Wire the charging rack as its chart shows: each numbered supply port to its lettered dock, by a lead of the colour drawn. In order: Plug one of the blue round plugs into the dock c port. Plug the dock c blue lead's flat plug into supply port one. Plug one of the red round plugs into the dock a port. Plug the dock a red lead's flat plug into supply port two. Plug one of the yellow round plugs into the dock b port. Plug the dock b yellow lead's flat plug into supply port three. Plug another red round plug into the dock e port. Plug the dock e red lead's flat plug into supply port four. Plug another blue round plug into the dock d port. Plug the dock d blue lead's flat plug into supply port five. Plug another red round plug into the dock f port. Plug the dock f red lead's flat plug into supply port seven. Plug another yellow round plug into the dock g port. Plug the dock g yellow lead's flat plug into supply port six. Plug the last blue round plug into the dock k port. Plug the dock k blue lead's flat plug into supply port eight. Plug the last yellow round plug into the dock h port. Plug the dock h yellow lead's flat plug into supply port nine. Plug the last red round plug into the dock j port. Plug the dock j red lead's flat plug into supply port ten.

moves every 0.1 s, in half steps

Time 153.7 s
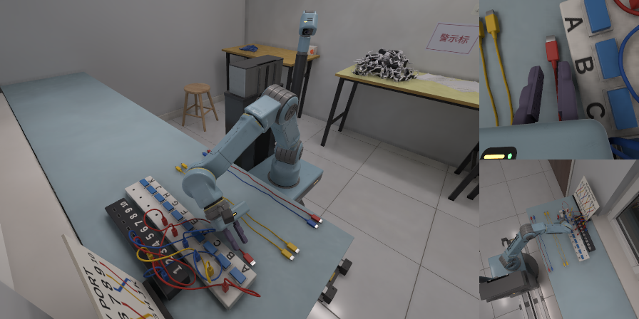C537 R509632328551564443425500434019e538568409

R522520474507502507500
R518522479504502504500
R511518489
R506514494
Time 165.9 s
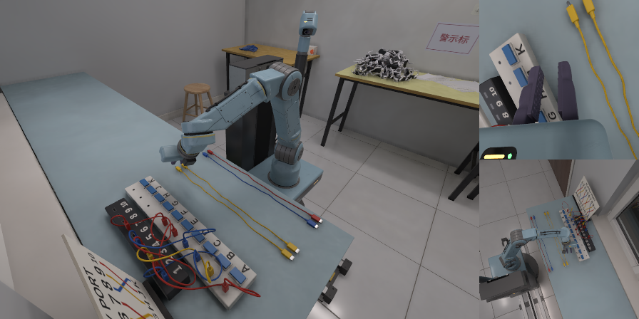C537 R457615399455580540584522550019e542556428

R506528531533480501500
R505528530531480500500e501500501
R505528530531482500500
R499532530527484501500
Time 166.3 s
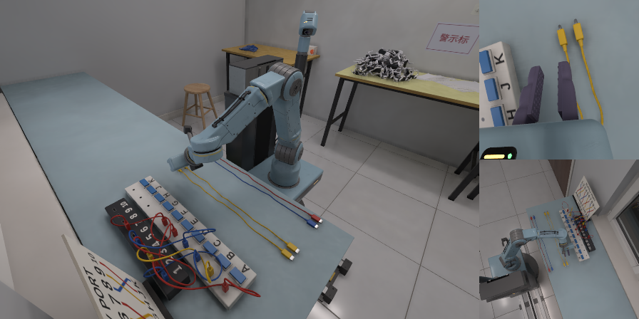C537 R458622407447566553574506567019e543556427

R496538524517488500500
R493538518508494500500
R492532511
R493522507
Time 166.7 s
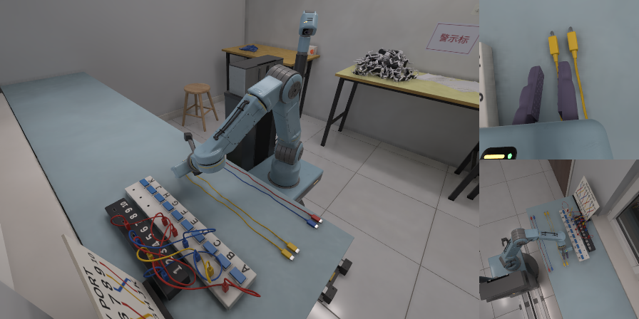C537 R457630411444562555570500571019e541557425

R497510503500500500500
hold
hold
R500500500
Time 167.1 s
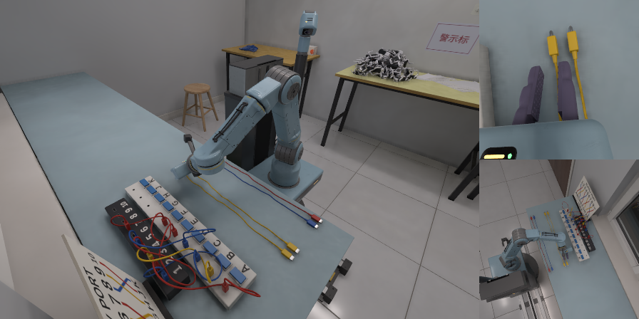C537 R457631411444562555570500571019e541558425

R494502506500500500497
R485508516
R475512523
R472514526
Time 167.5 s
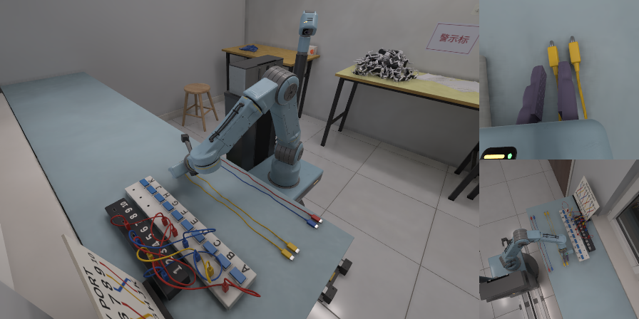C537 R453633415444561555570500571016e539558425

R478516520
R487520513
R493518507
R496516504
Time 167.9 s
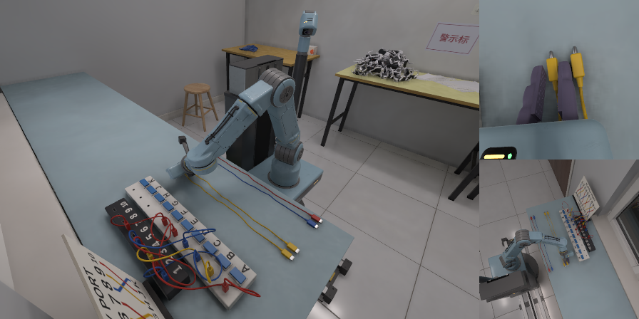C537 R450637418444561555570500571016e536560424

R497510503
hold
hold
R499506501500500500492
R499506501500500500492
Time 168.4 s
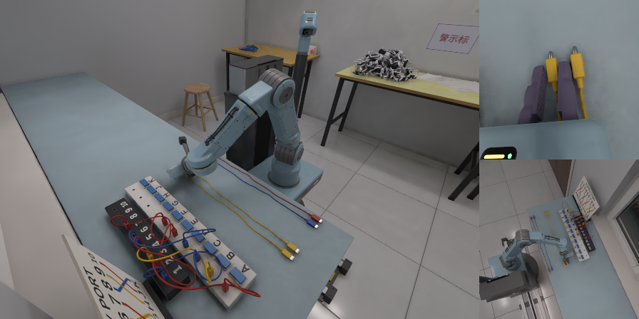C537 R450638418443561555570500571012e536560423

R499506501500500497493
R499506501500500497494
R500506503500500500494
R500506503500500500494
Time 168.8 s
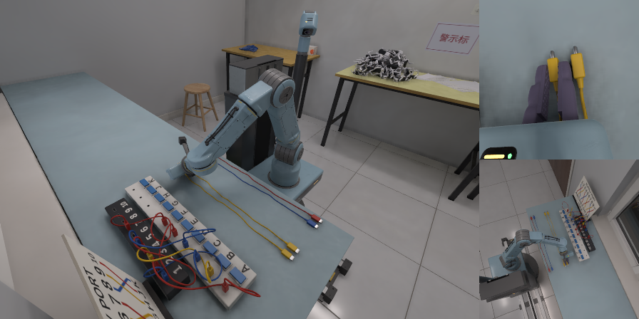C537 R450638418443561555570500572011e536560424

R499502504
R497496506
R490484513497500497500
R482470519494500494500
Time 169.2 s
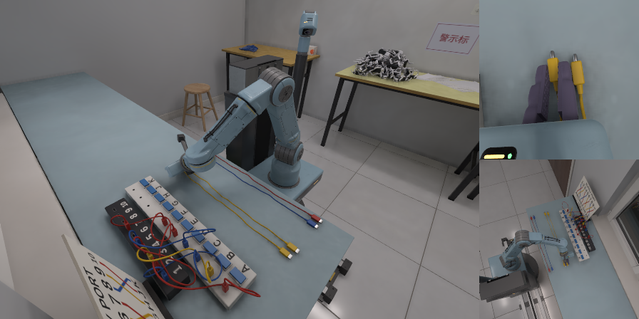C537 R448635420444563554570500571011e536559425

R471462533490500490500
R457462547484500485500
R454462550479502482500
R461464537476506482500
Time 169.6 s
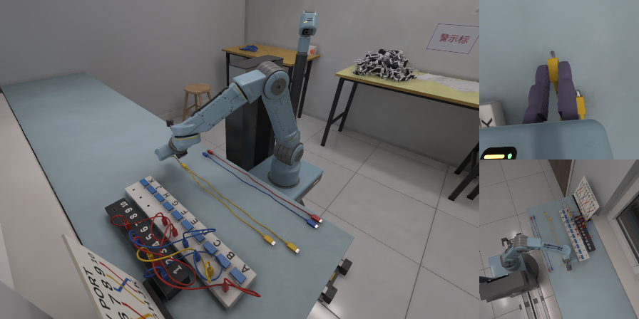C537 R440627429453576546571501570011e533557434

R476462510474510489500
R491464480474518495500
R502466460475522497500
R508468455473524499500
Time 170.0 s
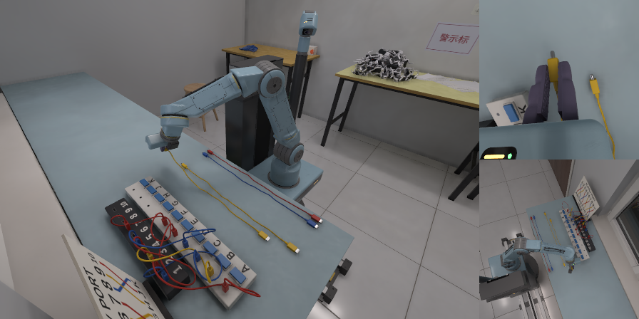C537 R438619424462586535580511559011e530557437

R508466455472524500500
R508466452473524499500
R507466450473526499500
R508466449473526499500
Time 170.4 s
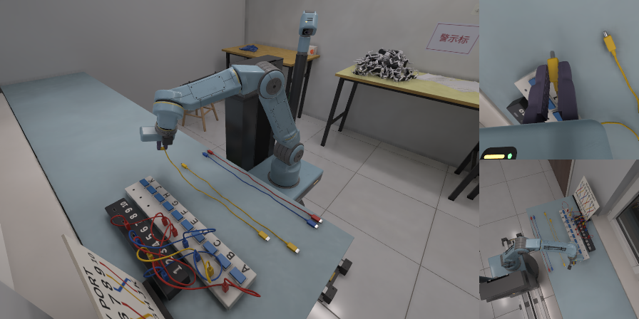C537 R440611414468592523590521539011e530558436

R509466450473524499500
R508468452473524499500
R509472450472526500500
R514478449472524500500
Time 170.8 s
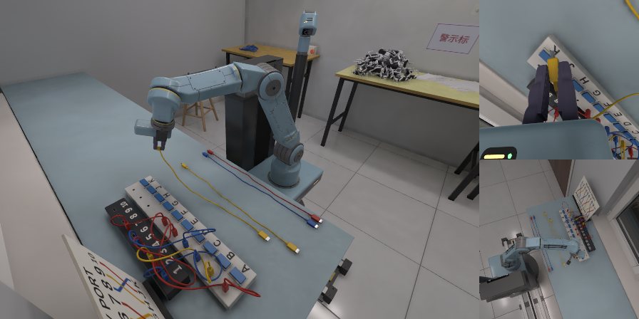C537 R442605402471595509595527516011e529558435

R519486446473524499500
R522494446473524499500
R525500446475524500500
R525498446473524502500
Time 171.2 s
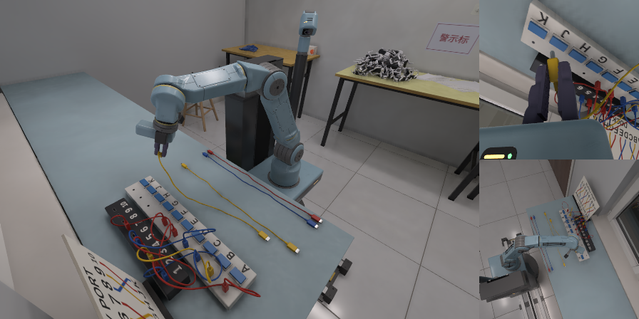C537 R447603390472596495596528493011e531558434

R526500445472524500500
R526500445473524499500
R525500446473524499500
R525498446472524500500
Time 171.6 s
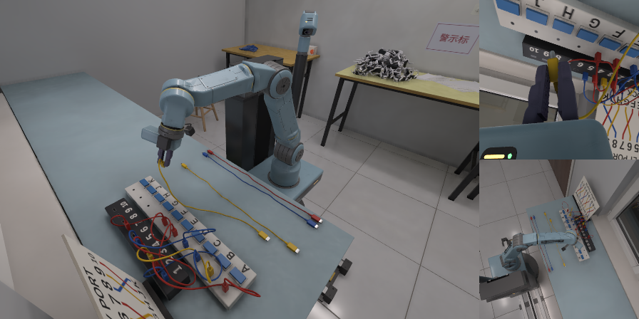C537 R453603378470593481592523470011e535556433

R525498446472524500500
R521502447473524499500e513496501
R512510453473524499500e507496501
R501518462475524500500
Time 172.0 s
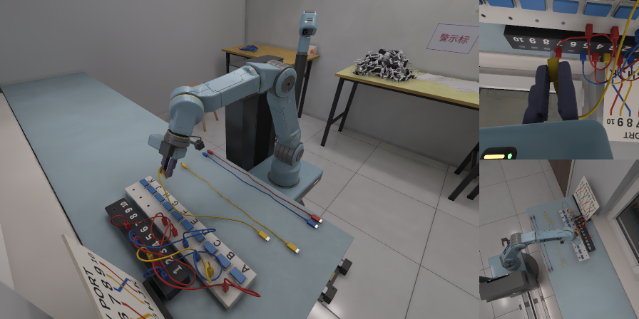C537 R456605367466588468585515449011e538555433

R491530466475524500500
R483538472472524500500
R477542475475522500500
R476544476480518500500
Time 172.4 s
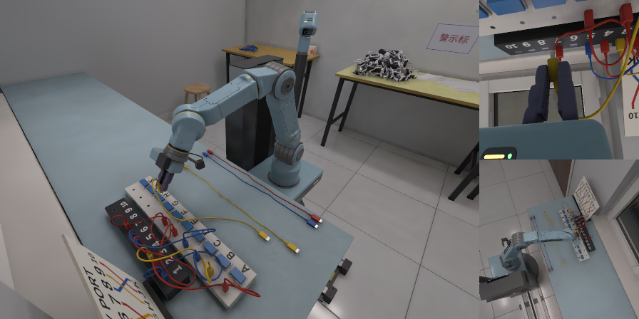C537 R452613361459581458575503434011e537556431

R476546476486512500500
R479544476
R481538482497502500500
R487528487
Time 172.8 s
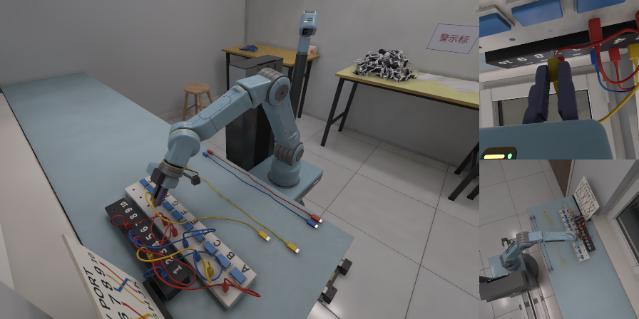C537 R448622356457579456572500430011e533560426

R493516493
hold
hold
hold
R500508500500502500500
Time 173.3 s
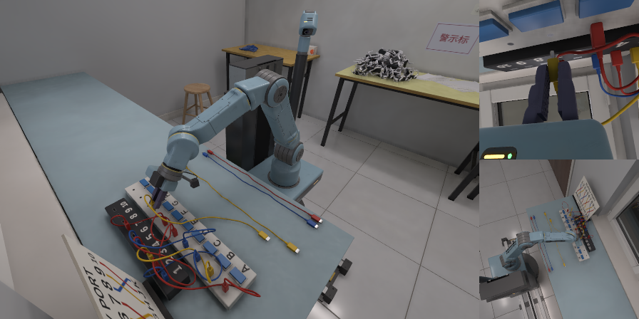C537 R447623356457579456572500430011e532561425

R499518499499502501500
R500522497
R500520500
R501518501
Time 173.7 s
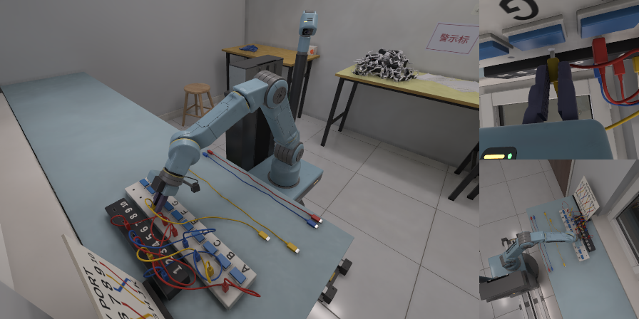C537 R447628356457578456571500430011e531561424

R500518500
R499524499
R500526500
hold
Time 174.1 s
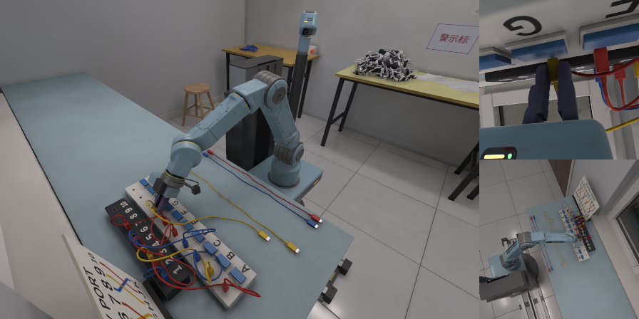C537 R447630356456578455571500430011e530561424

R499518499
hold
R499514499501500499500
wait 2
R500504500
R500496500
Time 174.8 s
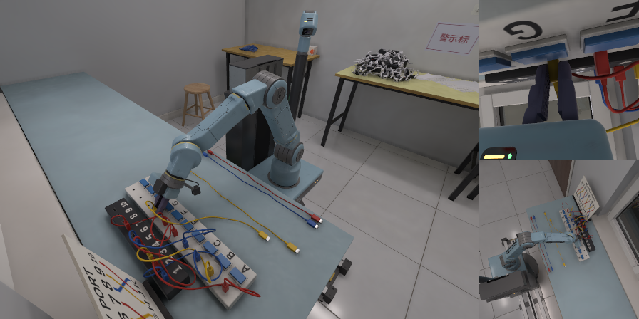C537 R447630356456578455571500430011e530562424

hold
hold
R500496500500500500510
R500496500500500500508
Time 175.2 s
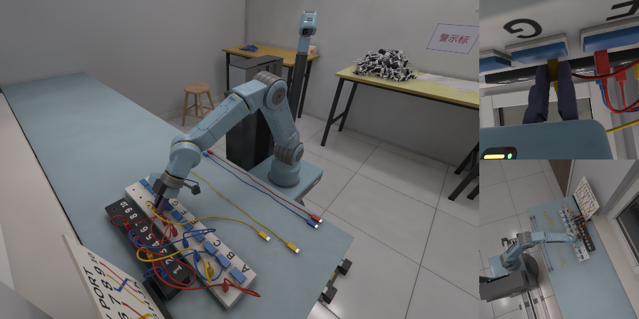C537 R447630356456578456571500430012e530562424

hold
hold
hold
hold
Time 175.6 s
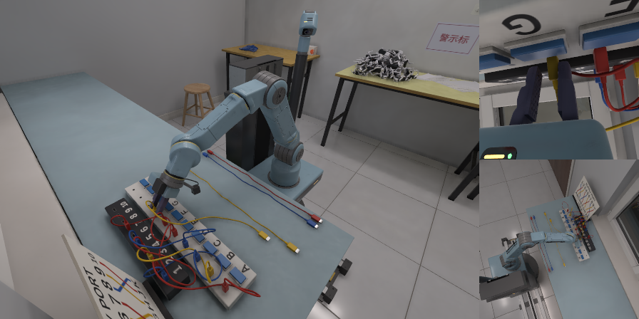C537 R447630356456578456571500430020e530562424

R501500501
R507494504
R513482510
R520462520
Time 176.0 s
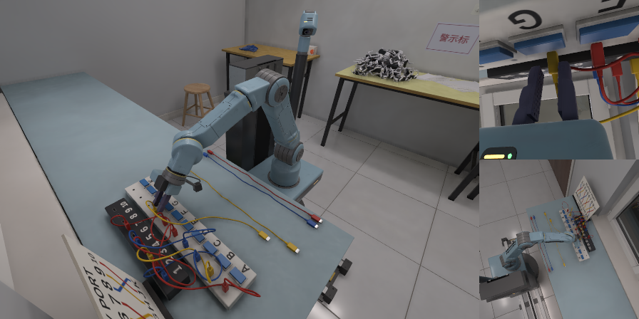C537 R449627357456578456571500430019e532560425

R527450529
R533444532500504494500
R531450531500510486500
R527458527501516476500
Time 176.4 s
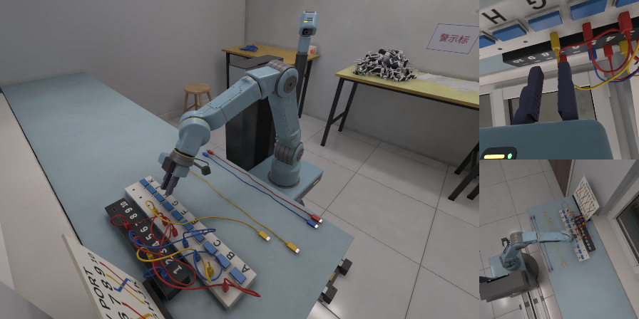C537 R456616364460581458567495426019e540555432

R523464522503520472500
R521468518501520470500
R521470518500520469500
R526476514500522469500
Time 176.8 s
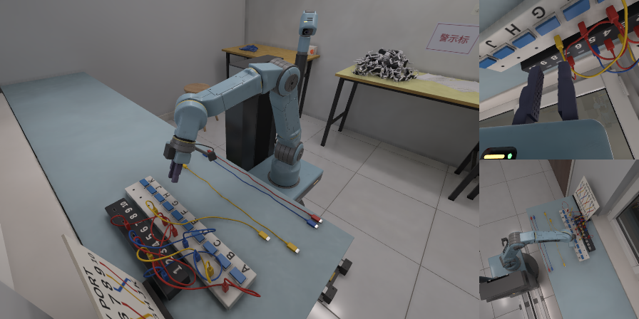C537 R461608368473589463552481417019e541554433

R531482505500522469500
R538492495501520467500
R544500487501520467500
R545502483501520470500
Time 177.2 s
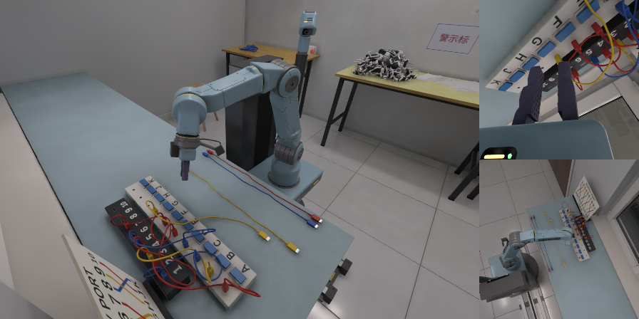C537 R470607367489594466533471410019e541555432

R545502483501520470500
R545502483500520469500
R545502483501520467500
R544502484501522467500
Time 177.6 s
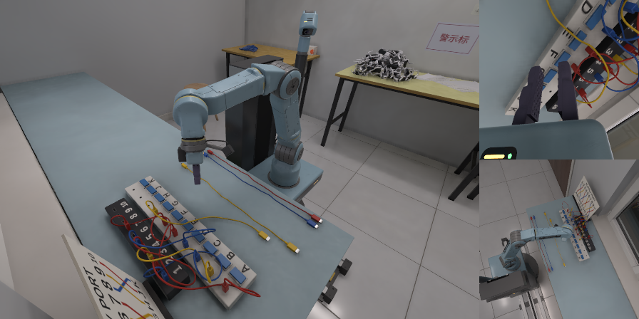C537 R480607363506594468511467406019e541555430

R544504484500522469500
R542512485500520469500
R541520484500520469500
R541522484500520469500
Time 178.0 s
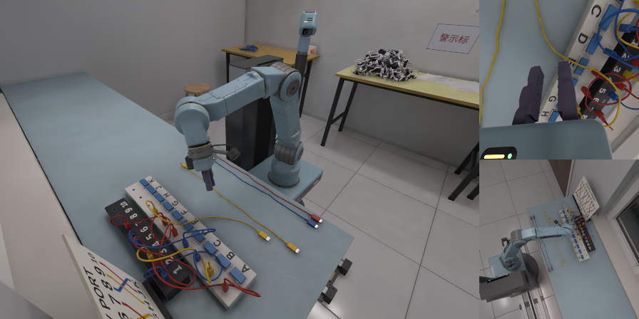C537 R489610360522591465487467406019e541556428

R541520487501520470500
R539522485501522470500
R539522485500522469500
R539520485500520469500
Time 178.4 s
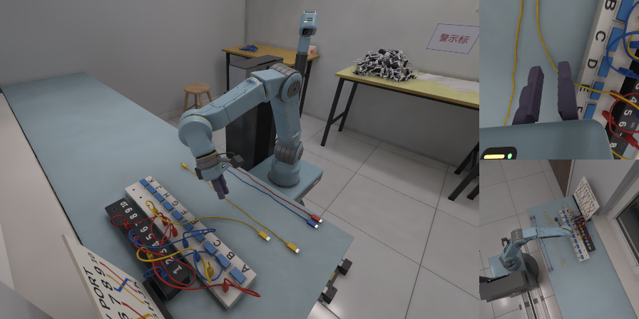C537 R498615357537584460465473410019e542557427

R538520484500520469500
R538522484500520469500
R538520484500522469500
R538520484500522469500
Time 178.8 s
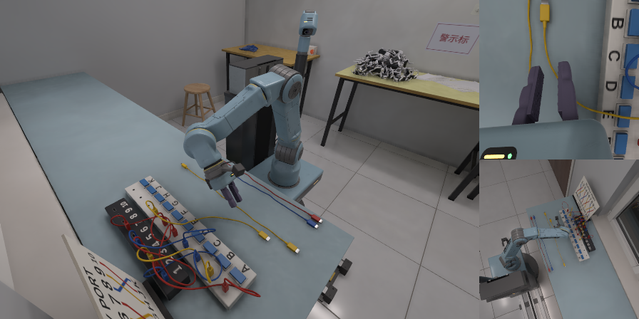C537 R506619353549574453446484418019e542557425

R537520485500520469500e497502500
R537520485501520470500
R535522484501520470500
R530530484501514479500
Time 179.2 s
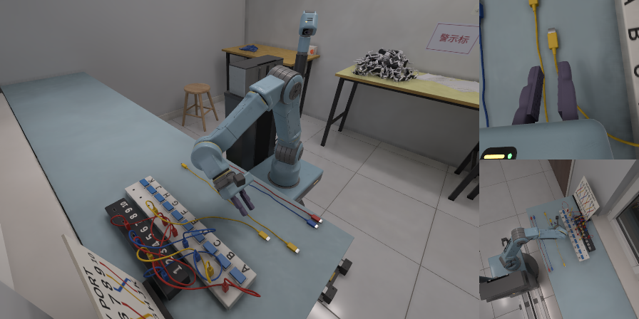C537 R514624350556562446432498427019e542558425

R522538486500508489500
R517534489500504494500
R511526491
R506514497
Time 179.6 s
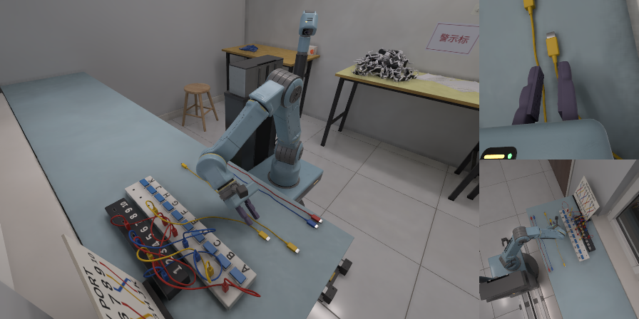C537 R518631347557560444430501429019e542559421

hold
hold
hold
R510506490499498501500
R520512480
